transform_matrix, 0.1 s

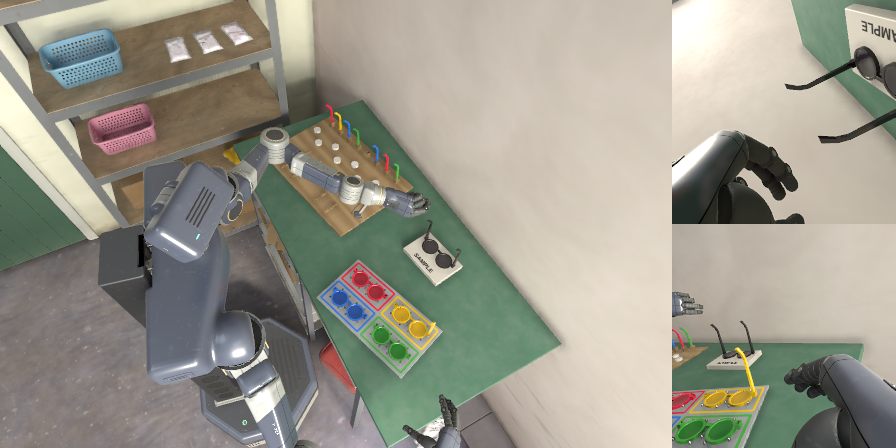R 480 -424 130, -10 80 -59, 91 31 27, 96, tips 15 -12 123, 21 106 124, 4 106 125, -13 107 122, -28 104 102. L 684 158 212, 92 31 -25, -32 95 0, 19, tips 15 -30 124, 24 -64 125, 7 -64 125, -10 -40 66, -21 -39 59. Base. Camera 214 -544 1274, 14 53 -83, 97 -26 0
right matrix: -0.396 0.913 -0.099 0.480 0.508 0.307 0.805 -0.424 0.765 0.268 -0.586 0.130; gripper: 0.096; thumb: 0.015 -0.012 0.123; index: 0.021 0.106 0.124; middle: 0.004 0.106 0.125; ring: -0.013 0.107 0.122; little: -0.028 0.104 0.102
left matrix: -0.235 -0.320 0.918 0.684 -0.080 0.947 0.310 0.158 -0.969 0.000 -0.248 0.212; gripper: 0.019; thumb: 0.015 -0.030 0.124; index: 0.024 -0.064 0.125; middle: 0.007 -0.064 0.125; ring: -0.010 -0.040 0.066; little: -0.021 -0.039 0.059
base: 0.000 0.000 0.000

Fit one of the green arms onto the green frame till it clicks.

right matrix: -0.395 0.913 -0.099 0.480 0.509 0.307 0.804 -0.424 0.765 0.268 -0.586 0.130
left matrix: -0.233 -0.311 0.921 0.682 -0.077 0.950 0.302 0.209 -0.969 -0.001 -0.245 0.196; little: -0.021 -0.040 0.059
